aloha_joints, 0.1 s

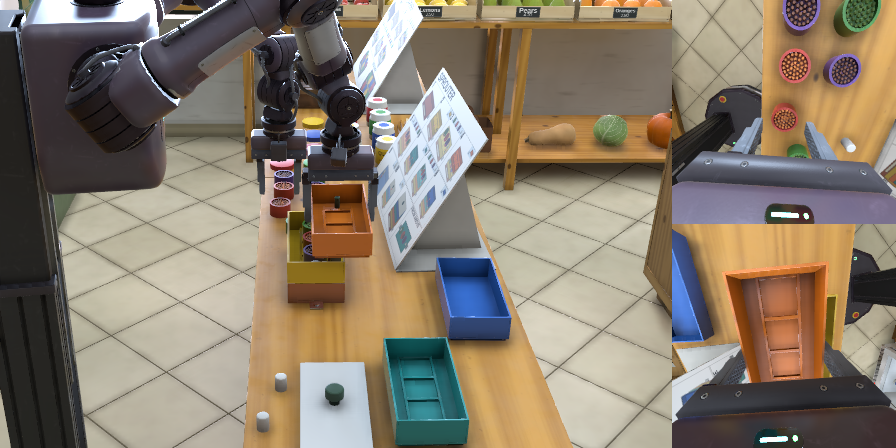R joints 125 6 -131 107 -46 24 -74, 431 -18 141, 0 0 -100, -99 15 0, 99. L joints 104 66 -124 123 -69 -7 -136, 366 281 61, 0 0 -100, 99 -15 0, 60. Torso joints 769. Base. Camera 137 -1403 840, 18 87 -45, 98 -20 2
[1.806, 1.159, -2.164, 2.139, -1.202, -0.121, -2.366, 0.54, 2.184, 0.105, -2.281, 1.861, -0.806, 0.413, -1.296, 0.90, 0.769, 0.000, 0.000, 0.000]

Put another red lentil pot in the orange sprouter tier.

[1.801, 1.156, -2.165, 2.134, -1.196, -0.123, -2.369, 0.54, 2.183, 0.099, -2.277, 1.858, -0.810, 0.417, -1.291, 0.80, 0.769, 0.000, 0.000, 0.000]
